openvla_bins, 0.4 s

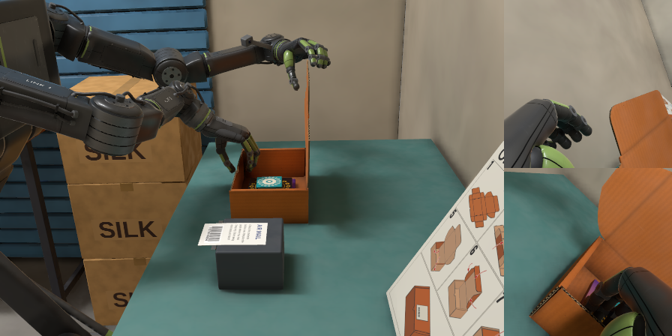R -29 -6 1244, 20 91 37, 98 -21 -1, 23, tips 15 27 124, 21 65 126, 4 66 125, -12 67 122, -28 69 109. L 128 -227 1244, 16 84 -52, -47 53 70, 68, tips 15 -6 125, 21 -88 125, 4 -89 125, -12 -87 121, -27 -88 109. Base. Camera 1297, -5 -93 -38

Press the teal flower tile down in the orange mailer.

128 128 128 128 128 128 28 128 131 128 128 122 128 128 123 128 128 123 128 128 123 128 123 145 87 128 128 128 166 128 131 128 128 128 128 128 130 128 128 128 128 128 128 128 128 128 128
